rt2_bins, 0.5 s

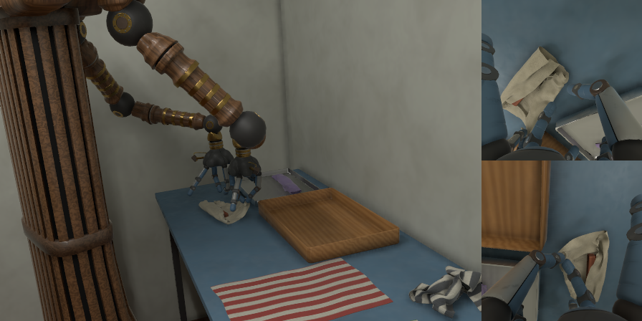R 557 -106 68, -1 0 -100, -50 87 1, 0, tips 0 -5 175, 146 0 157, -1 14 178, -146 0 158. L 574 76 65, -2 -10 -99, 22 97 -10, 38, tips 0 29 179, 146 0 157, 0 -29 179, -146 0 158. Base. Camera -579 -1548 725, 59 76 -26, 77 -63 -8

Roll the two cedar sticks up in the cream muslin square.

0 128 128 128 128 128 128 255 128 128 128 128 128 128 128 128 128 128 128 128 124 134 127 98 134 129 204 128 128 128 128 128 128 128 128 128 128 128 128 128 128 128
